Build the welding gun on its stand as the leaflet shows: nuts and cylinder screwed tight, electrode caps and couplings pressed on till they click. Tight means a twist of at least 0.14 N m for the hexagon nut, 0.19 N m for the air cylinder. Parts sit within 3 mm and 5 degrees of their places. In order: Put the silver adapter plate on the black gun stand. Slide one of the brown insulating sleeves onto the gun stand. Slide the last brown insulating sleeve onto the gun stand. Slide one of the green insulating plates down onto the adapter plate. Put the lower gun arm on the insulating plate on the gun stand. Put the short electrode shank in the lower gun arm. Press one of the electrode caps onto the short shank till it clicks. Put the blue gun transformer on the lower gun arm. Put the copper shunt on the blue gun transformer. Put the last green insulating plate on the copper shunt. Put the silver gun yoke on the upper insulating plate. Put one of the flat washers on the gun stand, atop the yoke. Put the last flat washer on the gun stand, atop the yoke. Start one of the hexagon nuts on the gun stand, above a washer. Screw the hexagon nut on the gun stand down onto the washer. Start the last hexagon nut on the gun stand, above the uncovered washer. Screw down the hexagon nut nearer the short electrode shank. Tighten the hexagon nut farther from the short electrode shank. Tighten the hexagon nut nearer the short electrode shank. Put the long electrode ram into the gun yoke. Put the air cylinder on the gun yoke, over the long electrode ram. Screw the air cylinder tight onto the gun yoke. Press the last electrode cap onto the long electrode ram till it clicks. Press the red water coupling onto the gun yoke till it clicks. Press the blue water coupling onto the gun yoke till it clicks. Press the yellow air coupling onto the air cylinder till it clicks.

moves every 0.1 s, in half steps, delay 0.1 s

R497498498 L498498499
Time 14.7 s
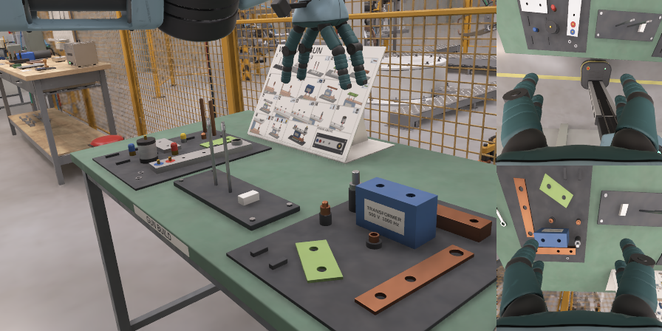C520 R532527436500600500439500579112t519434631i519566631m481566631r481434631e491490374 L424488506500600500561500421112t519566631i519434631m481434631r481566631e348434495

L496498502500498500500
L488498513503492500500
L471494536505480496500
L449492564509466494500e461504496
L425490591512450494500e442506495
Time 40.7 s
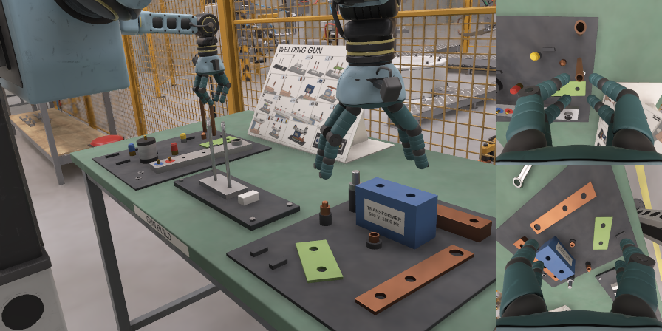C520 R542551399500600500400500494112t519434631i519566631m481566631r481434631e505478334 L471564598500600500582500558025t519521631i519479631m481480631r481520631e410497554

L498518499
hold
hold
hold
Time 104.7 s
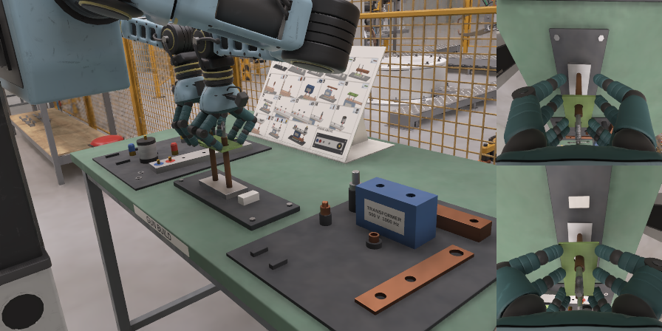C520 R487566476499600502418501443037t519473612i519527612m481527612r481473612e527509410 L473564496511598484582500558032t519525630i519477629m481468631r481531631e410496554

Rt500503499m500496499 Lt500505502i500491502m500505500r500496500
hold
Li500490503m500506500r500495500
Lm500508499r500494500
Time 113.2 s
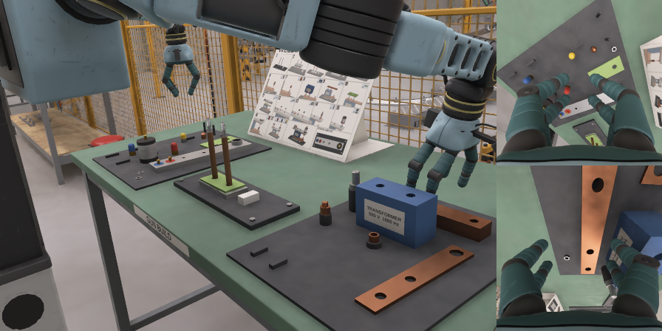C520 R580579434485597519419499441087t519448631i519551631m481551631r481449631e530506377 L452551583500600500600500509028t519522631i519478631m481478631r481522631e381485554

hold
hold
hold
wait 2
R496498499
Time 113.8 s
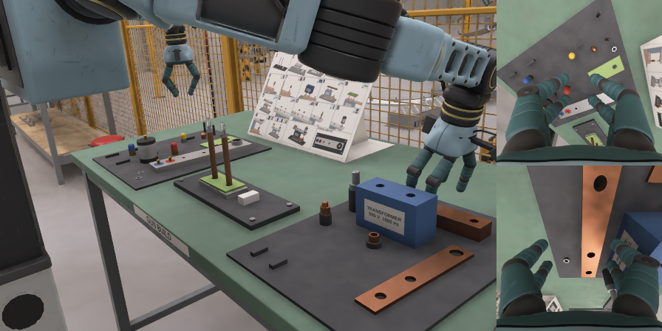C520 R580580435486597519419500441087t519448631i519551631m481551631r481449631e530506377 L452551583500600500600500509028t519522631i519478631m481478631r481522631e381485554

hold
R497498500
hold
hold
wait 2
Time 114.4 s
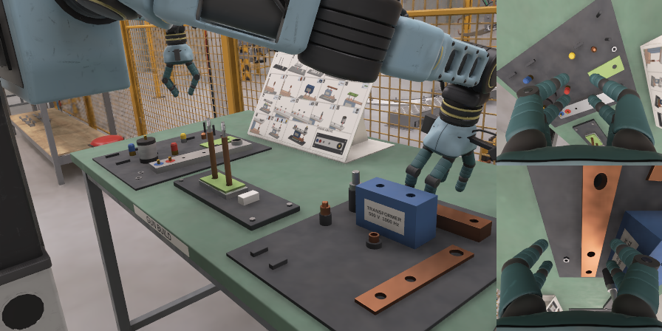C520 R580580435486597519419500441087t519448631i519551631m481551631r481449631e530506377 L452551583500600500600500509028t519522631i519478631m481478631r481522631e381485554

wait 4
R497516498
R497532498
R497540498
R498536499501500498500
R498526499
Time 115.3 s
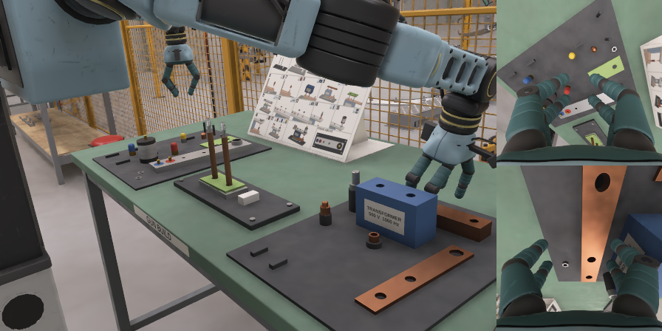C520 R580584435485597519419500441087t519448631i519551631m481551631r481449631e530508379 L452551583500600500600500509028t519522631i519478631m481478631r481522631e381485554

R498518499
hold
hold
hold
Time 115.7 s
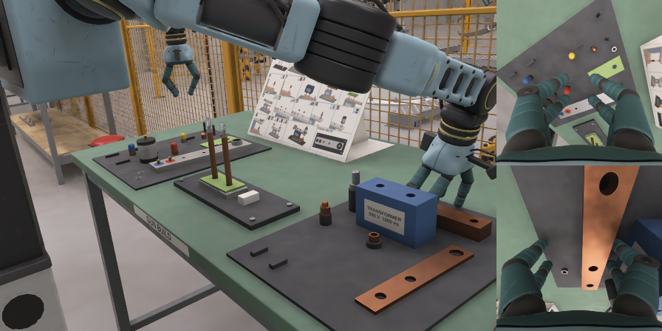C520 R580588435486597520419500441087t519448631i519551631m481551631r481449631e529510380 L452551583500600500600500509028t519522631i519478631m481478631r481522631e381485554

Rt500505500i500494500m500495500r500505500
Rt500510500
Rt500512500i500489500m500489500r500511500
Rt500512500i500487500m500488500r500512500
Rt500512500i500499500m500499500r500512500
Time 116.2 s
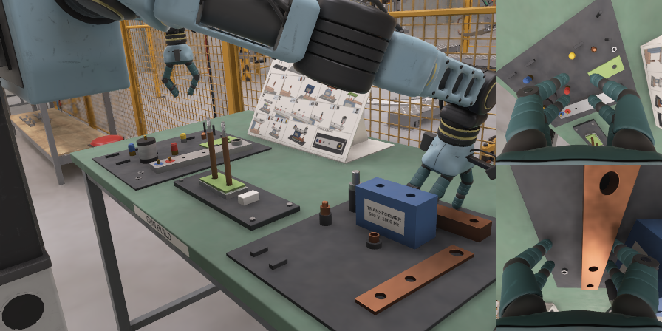C520 R580588435486597520419500441075t519456631i519547631m481547631r481453631e529510380 L451551583500600500600500509028t519522631i519478631m481478631r481522631e381485554

Rt500512500m500501500r500512500
Rt500512500r500512500
Rt500512500r500512500
Rt500512500r500512500
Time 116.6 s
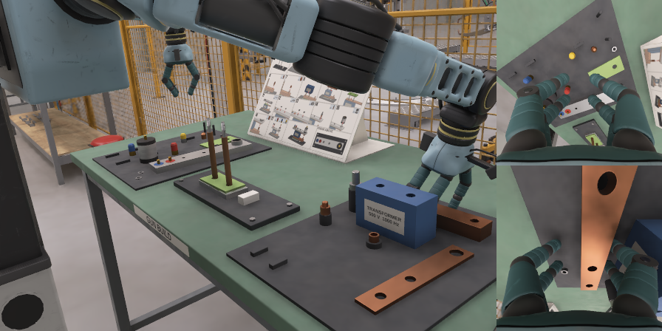C520 R580588435487597520419501441062t519468631i519546631m481546631r481467631e529510380 L451551583500600500600500509028t519522631i519478631m481478631r481522631e381485554

Rt500512500r500512500
Rt500504498i500490500m500491500r500506498
Rt500511495i500473498m500473498r500519492
Rt500518490i500457491m500458491r500530483
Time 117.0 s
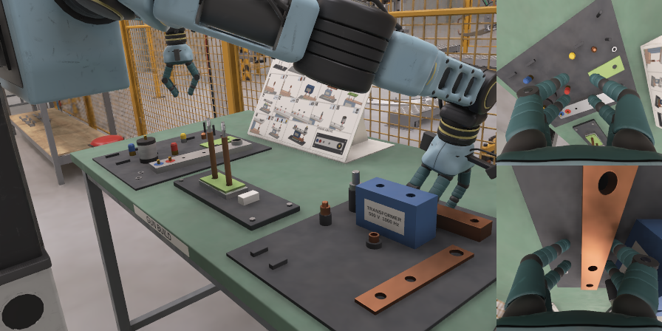C520 R580588435487597520419501441049t518481631i519546631m481546631r481480631e529510380 L451551583500600500600500509028t519522631i519478631m481478631r481522631e381485554

Rt500520490i500455488m500456488r500531482
Rt500513494i500464489m500464489r500524486
Rt500512494
hold
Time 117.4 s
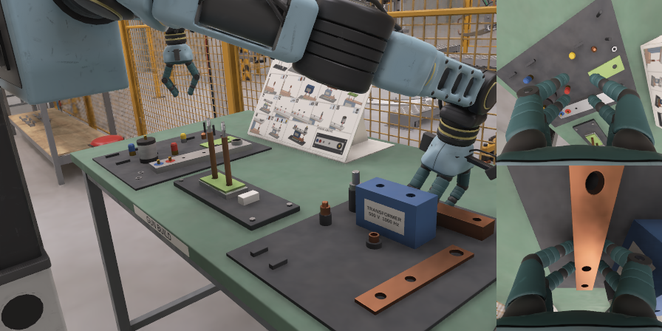C520 R579588434486597519419500441030t518488627i519534631m481534631r481488627e529510380 L451551583500600500600500509028t519522631i519478631m481478631r481522631e381485554

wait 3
R505500503
R508500506
R512500511
R512498511
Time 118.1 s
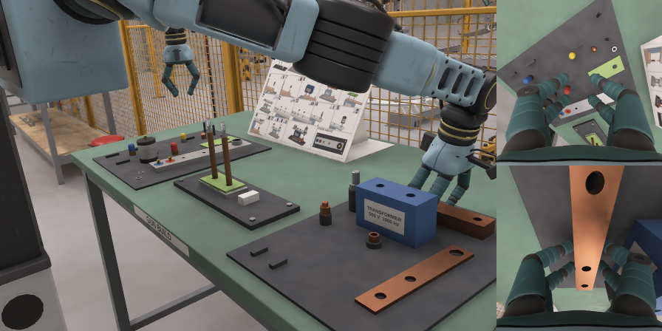C520 R580588435486597519419500441030t518488627i519534631m481534631r481488627e529510381 L451551583500600500600500509028t519522631i519478631m481478631r481522631e381485554

R510498510
R508500506t500509496i500473493m500473493r500519490
Rt500503499i500491499m500491499r500507497
R500500500t500499500i500501500m500501500r500499500
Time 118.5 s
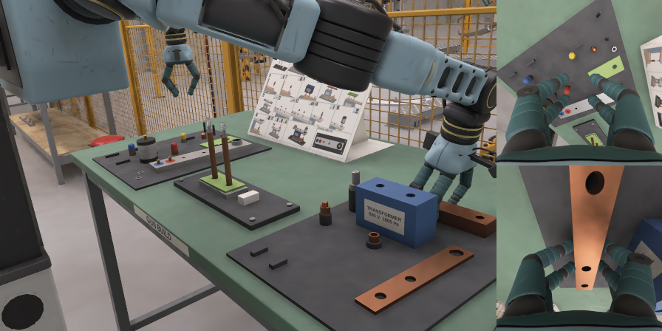C520 R581588436485597519419499441030t518488627i519534631m481534631r481488627e530510384 L451551583500600500600500509028t519522631i519478631m481478631r481522631e381485554

R492500494t500497500i500503500m500503500r500497500
R484500488t500495500i500505500m500504500r500495500
R482500487t500483503i500507500m500507500r500483502
Rt500480503i500508500m500503500r500480503
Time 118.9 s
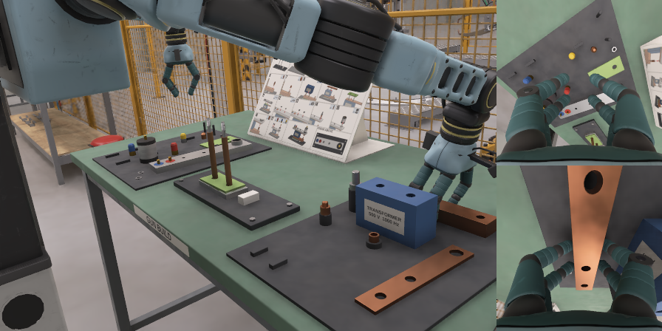C520 R581588436486597519419500441036t518484627i519536631m481537631r481484628e529510382 L452552583500600500600500509028t519522631i519478631m481478631r481522631e381485554

Rt500481503i500507500m500498500r500479503
Rt500493502i500506501m500493500r500491502
Rt500500501i500504500m500493500r500499501
hold
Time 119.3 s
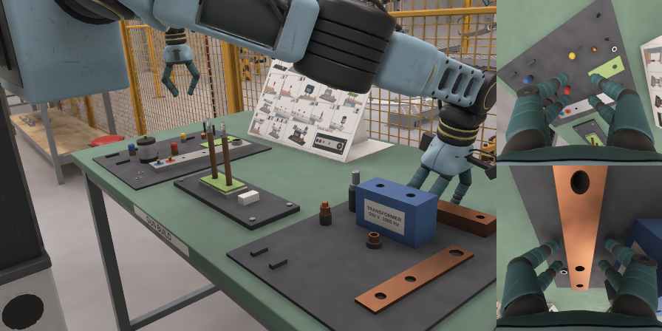C520 R579588435486597519419500441062t518465630i519543631m481539631r481465631e529510380 L451551583500600500600500509028t519522631i519478631m481478631r481522631e381485554

Ri500489500
Rt500511498i500481499m500483497r500517497
Rt500522494i500466494m500468490r500531490
Rt500524493i500464491m500465487r500535487
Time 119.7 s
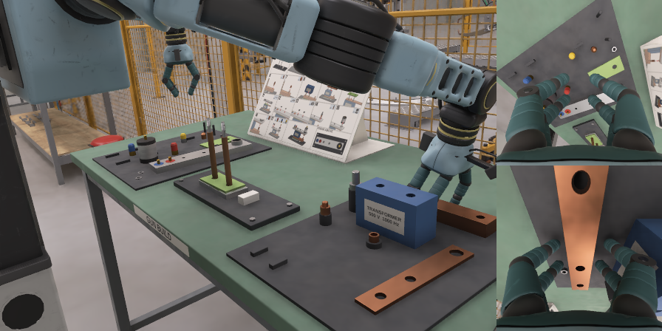C520 R579588435486597519419500441056t518468631i519540631m481531631r481469631e529510380 L451551583500600500600500509028t519522631i519478631m481478631r481522631e381485554

Rt500492502i500502501m500510501r500490502
Rt500487503i500510502m500512501r500487502
Rt500485503i500511502m500513501r500485502
Rt500493501i500510501m500508501r500491501
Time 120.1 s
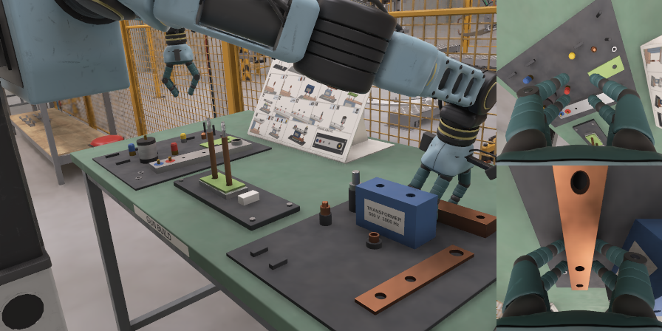C520 R579588435486597520419500441040t518472631i519527630m481528630r481473631e529510380 L451551583500600500600500509028t519522631i519478631m481478631r481522631e381485554

Rt500502500i500502501m500498500r500502500
R498502496t500512500i500489500m500488500r500512500
R498504496
Rt500513500i500488500m500488500r500512500
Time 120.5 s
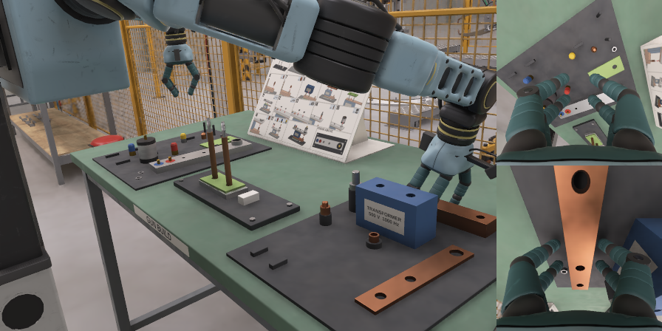C520 R579588435486597519419500441049t518468632i519533631m481532631r481468631e529509380 L451551583500600500600500509028t519522631i519478631m481478631r481522631e381485554

Ri500488500m500489500r500511500
Rt500508498i500489497m500489497r500511497
Rt500517493i500473489m500473489r500526489
Rt500526487i500461478m500461478r500539478
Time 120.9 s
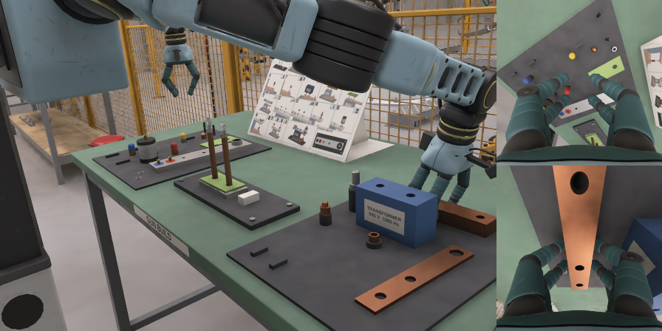C520 R579588435486597519419500441032t518477632i519525632m481524632r481477632e529509380 L451551583500600500600500509028t519522631i519478631m481478631r481522631e381485554

R498504499500502500500t500526487i500461479m500461478r500538478
Rt500525488
hold
hold
hold
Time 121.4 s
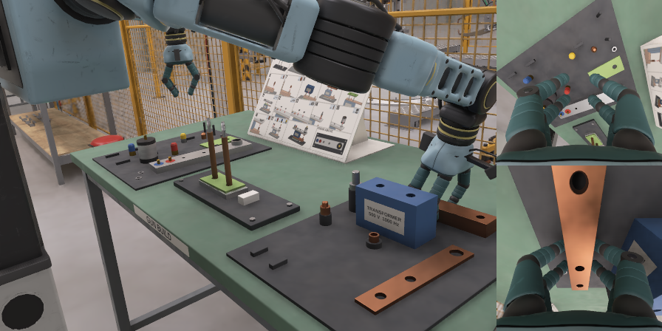C520 R579588435486597519419500441029t518478630i519523631m481523631r481478631e529510380 L451551583500600500600500509028t519522631i519478631m481478631r481522631e381485554

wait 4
R498498499
R498492499
R498482499
R498468499
R496436499
R490406500
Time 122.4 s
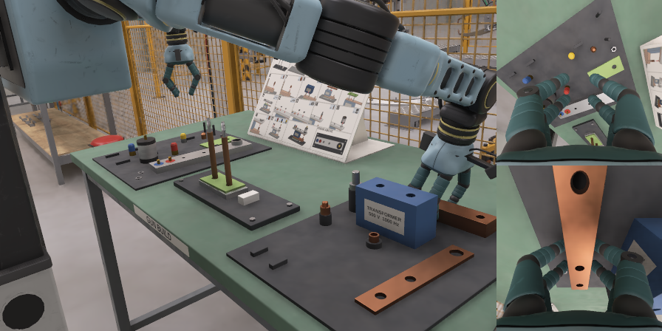C520 R579587435486597519419500441029t518478630i519523631m481523631r481478631e529509379 L452552583500600500600500509028t519522631i519478631m481478631r481522631e381485554

R473390508e507454463
R452380515
R426394529
R403414537
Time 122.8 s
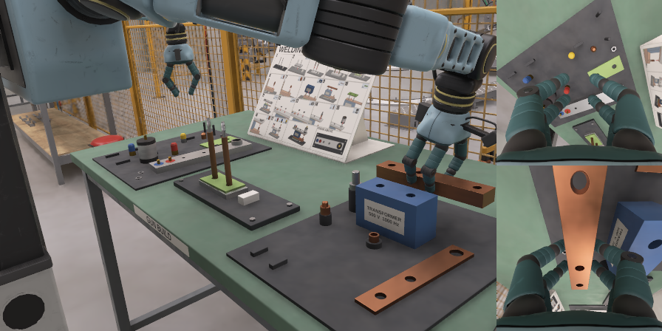C520 R576572436487597519419501442029t518478630i519523631m481523631r481478631e530503372 L452551583500600500600500509028t519522631i519478631m481478631r481522631e381485554

R387434545
R377442550
R373446552
R370448553
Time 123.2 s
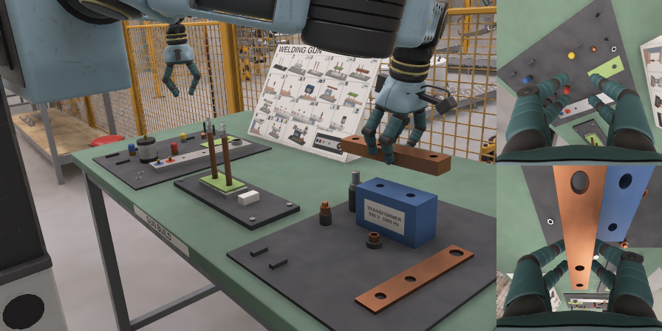C520 R559561443487597519419501442029t518478630i519523631m481523631r481478631e528499366 L452551583500600500600500509028t519522631i519478631m481478631r481522631e381485554

R371448551
R371448551
R371448551
R371448551
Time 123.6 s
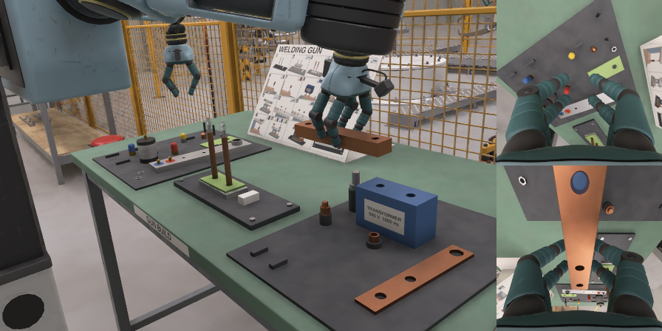C520 R538554452487597519419501442029t518478630i519523631m481523631r481478631e529498366 L452551583500600500600500509028t519522631i519478631m481478631r481522631e381485554

R371450551e517502556
R371450551e519502567
R372450549499502502500t500524490m500461478e518504579
R372450549e515504589
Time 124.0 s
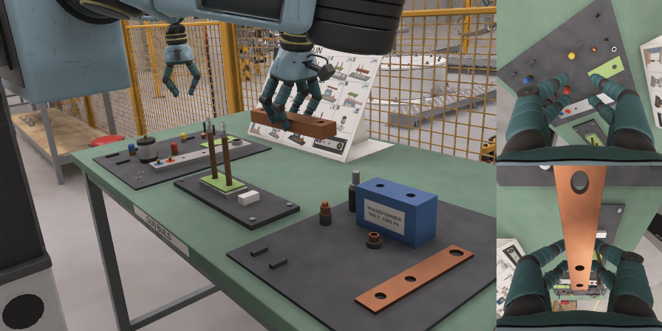C520 R517548461487597519419501442029t518478630i519523631m481523631r481478631e531499374 L452552583500600500600500509028t519522631i519478631m481478631r481522631e381485554

R375452549e511502599
R383458545502500501500e504500601
R412482531e500506573
R446506518e496512544
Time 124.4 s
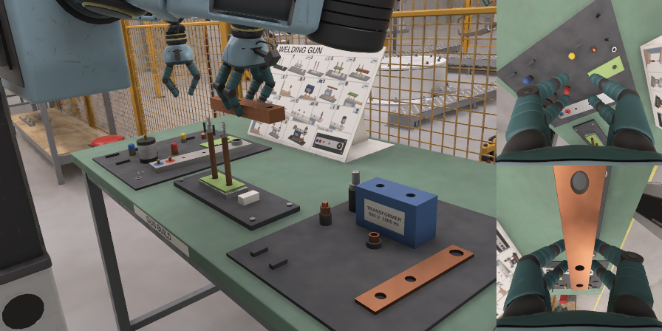C520 R496541470487597519418500443029t518478630i519523631m481523631r481478631e533500390 L452552583500600500600500509028t519522631i519478631m481478631r481522631e381485554

R477514505e497512515
Re498504506
hold
hold
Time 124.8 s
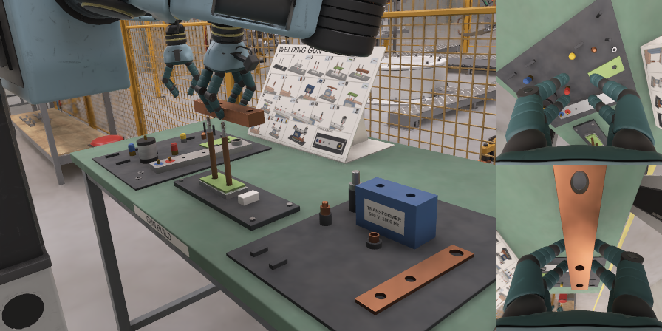C520 R489544472487597519418500443029t518478630i519523631m481523631r481478631e533502395 L452552583500600500600500509028t519522631i519478631m481478631r481522631e381485554

hold
hold
hold
hold
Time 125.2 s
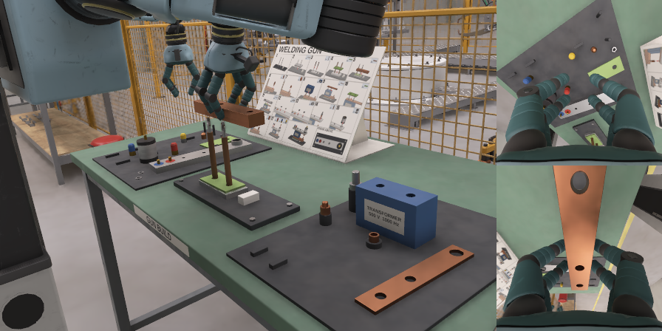C520 R489544472486597519418500443029t518478630i519523631m481523631r481478631e533502395 L451552583500600500600500509028t519522631i519478631m481478631r481522631e381485554

R500490493
hold
hold
hold
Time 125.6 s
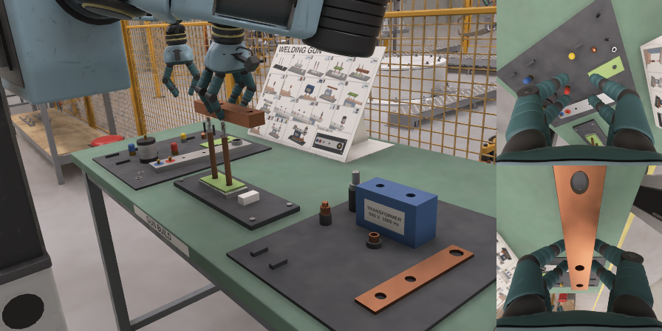C520 R489544472486597519418500443029t518478630i519523631m481523631r481478631e533502395 L452552583500600500600500509028t519522631i519478631m481478631r481522631e381485554

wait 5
R500490497498500499500
R501492498497498498500
R501502498
R500514497m500461476r500538478
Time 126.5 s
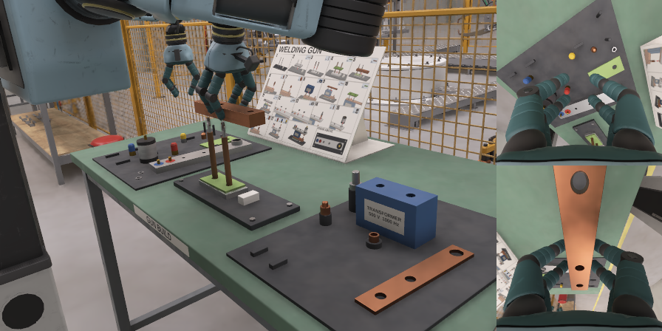C520 R489544472487597518418500442029t518478630i519523631m481523631r481478631e533502395 L452552583500600500600500509028t519522631i519478631m481478631r481522631e381485554

R499524494
R499528494
R499528494
R499524494
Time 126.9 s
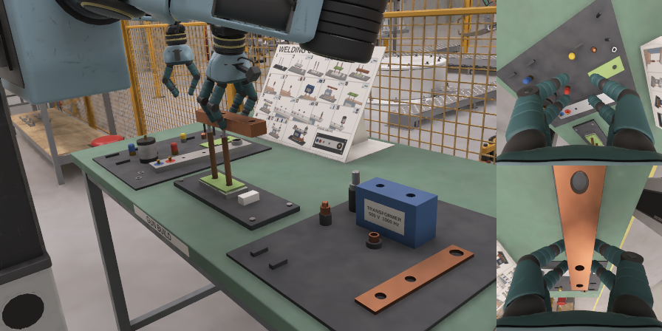C520 R490549472487598518419500442029t518478630i519523631m481523631r481478631e532504395 L452552583500600500600500509028t519522631i519478631m481478631r481522631e381485554

R498516496
R498508496
R498502496
R499498494
